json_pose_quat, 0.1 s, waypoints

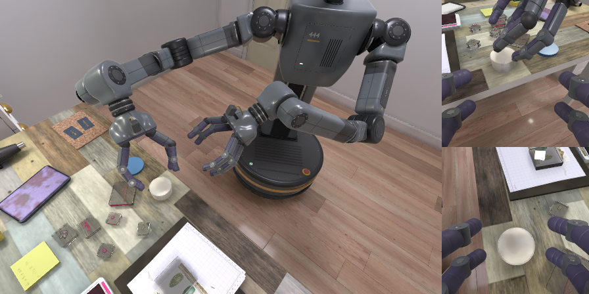R 703 -474 83, 47 48 -74, 71 -70 0, 81, tips 22 -50 176, 22 50 176, -22 50 176, -22 -49 176. L 606 -362 84, 46 -73 -50, -84 -54 0, 108, tips 22 63 176, 22 -64 176, -22 -63 176, -22 63 176. Camera 1015 -267 609, -64 -7 -77, -15 99 4
{"right": {"position": [0.703, -0.474, 0.083], "rotation": [0.141, -0.861, -0.361, -0.331], "gripper": 0.081, "thumb": [0.022, -0.050, 0.176], "index": [0.022, 0.050, 0.176], "middle": [-0.022, 0.050, 0.176], "ring": [-0.022, -0.049, 0.176]}, "left": {"position": [0.606, -0.362, 0.084], "rotation": [0.239, 0.760, -0.419, 0.437], "gripper": 0.108, "thumb": [0.022, 0.063, 0.176], "index": [0.022, -0.064, 0.176], "middle": [-0.022, -0.063, 0.176], "ring": [-0.022, 0.063, 0.176]}}

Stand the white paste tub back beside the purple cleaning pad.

{"right": {"position": [0.704, -0.474, 0.078], "rotation": [0.140, -0.861, -0.358, -0.332], "gripper": 0.082, "middle": [-0.022, 0.049, 0.176], "ring": [-0.022, -0.050, 0.176]}, "left": {"rotation": [0.241, 0.759, -0.417, 0.439], "ring": [-0.022, 0.062, 0.176]}}
